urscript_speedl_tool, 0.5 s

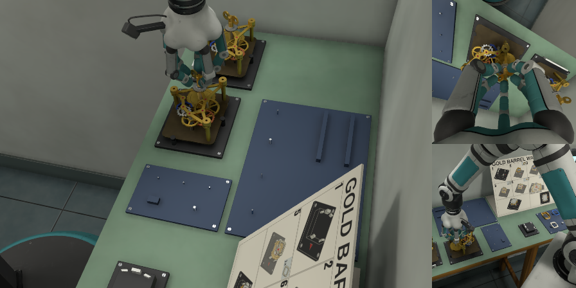R -74 607 651, 0 100 0, 69 0 73, 26, tips 0 -21 146, 21 -6 147, 12 17 147, -12 17 147, -21 -5 147. Base. Camera 711, -5 78 62, 100 6 0

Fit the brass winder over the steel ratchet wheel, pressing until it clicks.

speedl(in_tool([0.001, 0.000, -0.014, 0.00, 0.00, 0.00]), a=5)
rq_move(220)
set_thumb([0.000, 0.005, 0.001])
set_index([-0.006, 0.000, 0.000])
set_middle([-0.003, -0.006, 0.001])
set_ring([0.002, -0.004, 0.000])
set_little([0.004, -0.002, 0.000])
set_base([0.000, 0.000, 0.000])
